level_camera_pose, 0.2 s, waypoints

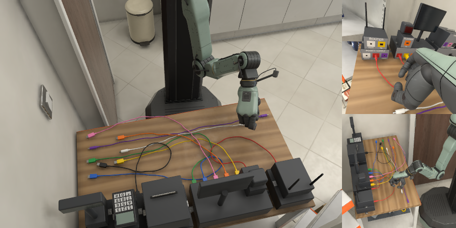R 332 1016 614, 31 93 -20, -38 -7 -92, 6, tips 22 38 129, 24 74 130, 8 53 89, -13 48 79. Base. Camera 1108, -1 84 55, 100 2 0
R583754403531593480462493408006t500500500i500500500m500500500r500500500 B500500500

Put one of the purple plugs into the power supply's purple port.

R586755410536593487477495403006
